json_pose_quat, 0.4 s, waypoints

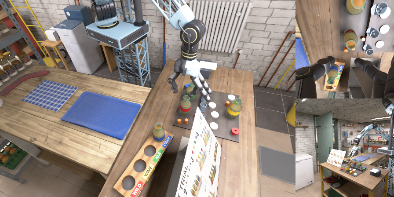R 237 743 201, 17 4 -98, -31 95 -1, 50, tips 0 -38 176, 30 121 160, 0 36 178, -30 121 160. Base. Camera 747 1005 776, -47 -48 -74, -64 76 -8
{"arm": {"position": [0.237, 0.743, 0.201], "rotation": [0.089, -0.155, 0.984, 0.008], "gripper": 0.050, "thumb": [0.000, -0.038, 0.176], "index": [0.030, 0.121, 0.160], "middle": [0.000, 0.036, 0.178], "ring": [-0.030, 0.121, 0.160]}, "base": [0.000, 0.000, 0.000]}

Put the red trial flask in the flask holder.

{"arm": {"position": [0.221, 0.748, 0.201], "rotation": [0.090, -0.163, 0.982, 0.012], "index": [0.030, 0.125, 0.156], "middle": [0.000, 0.036, 0.179], "ring": [-0.030, 0.125, 0.156]}, "base": [-0.001, 0.000, -0.006]}
